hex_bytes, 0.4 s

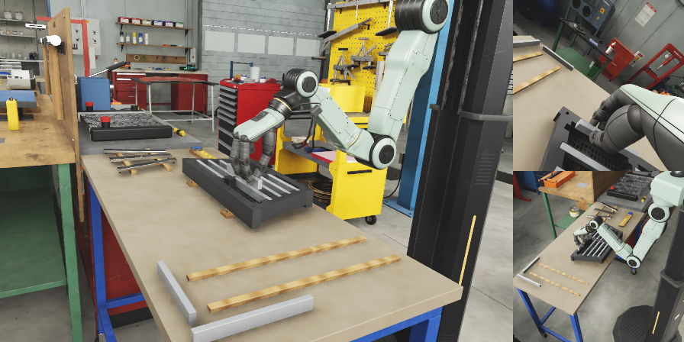R 3 283 957, -5 100 -3, -89 -6 -46, 7, tips 19 43 148, 31 67 150, 9 70 150, -13 52 67. Base. Camera 398, 1 28 96, 100 -5 0

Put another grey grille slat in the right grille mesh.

4325867FD8048167DEFFF800800800800800800800800800800800800800800800
